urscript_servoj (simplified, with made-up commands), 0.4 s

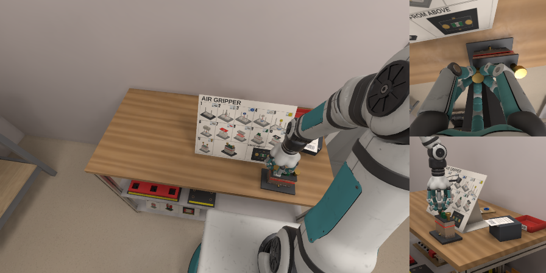R joints 6 15 137 0 28 148, 411 -35 136, 0 0 -100, -90 -45 0, 23, tips 0 -19 147, 19 -5 147, 11 16 148, -12 16 147, -18 -6 147. Torso joints 782. Base. Camera 13 198 867, 56 9 -82, 16 -99 0
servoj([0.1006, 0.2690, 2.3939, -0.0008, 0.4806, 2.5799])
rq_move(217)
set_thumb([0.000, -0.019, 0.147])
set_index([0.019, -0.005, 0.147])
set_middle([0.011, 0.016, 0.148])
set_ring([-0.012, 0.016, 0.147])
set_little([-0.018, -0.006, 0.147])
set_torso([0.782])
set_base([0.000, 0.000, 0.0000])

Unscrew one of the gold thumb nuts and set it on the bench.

servoj([0.0984, 0.2685, 2.3948, -0.0094, 0.4804, 1.8756])
rq_move(247)
set_thumb([0.000, -0.004, 0.138])
set_index([-0.003, 0.001, 0.134])
set_middle([-0.002, -0.003, 0.134])
set_ring([0.002, -0.002, 0.134])
set_little([0.003, 0.001, 0.134])
set_base([0.000, 0.000, 0.0002])
